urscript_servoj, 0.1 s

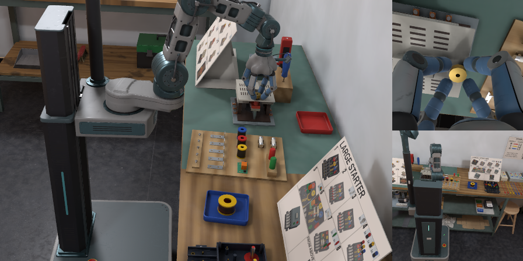R joints 15 -27 7 112 0 61 139, 548 25 127, -1 0 -100, -60 -80 0, 32, tips 0 -25 157, 26 0 158, 0 25 157, -25 0 158. Torso joints 578. Base. Camera 216 -1570 1017, 6 83 -55, 100 -3 6
servoj([0.2642, -0.4670, 0.1274, 1.9486, -0.0032, 1.0730, 2.4215])
rq_move(205)
set_thumb([0.000, -0.025, 0.157])
set_index([0.026, 0.000, 0.158])
set_middle([0.000, 0.025, 0.157])
set_ring([-0.025, 0.000, 0.158])
set_torso([0.578])
set_base([0.000, 0.000, 0.0000])

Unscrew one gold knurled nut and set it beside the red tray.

servoj([0.2328, -0.4205, 0.1191, 1.9592, -0.0058, 1.0703, 2.6182])
set_ring([-0.026, 0.000, 0.158])
